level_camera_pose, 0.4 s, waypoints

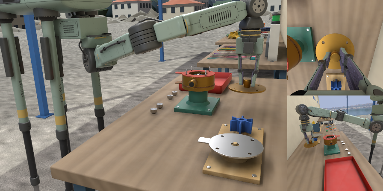R 353 234 916, 0 100 0, 91 0 -42, 26. Base. Camera 350, -1 29 96, 100 5 0
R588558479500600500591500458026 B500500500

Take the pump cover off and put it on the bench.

R591576478500600500591500458014
